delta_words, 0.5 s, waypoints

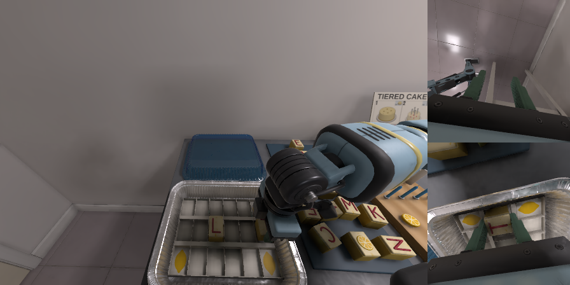R 135 401 155, 0 100 0, -2 0 -100, 43. L -415 288 57, 0 100 1, 1 -1 100, 50. Base. Head -10 38. Camera 447, 0 62 78, 100 0 0

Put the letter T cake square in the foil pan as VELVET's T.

R down 5 open 12 L right 0
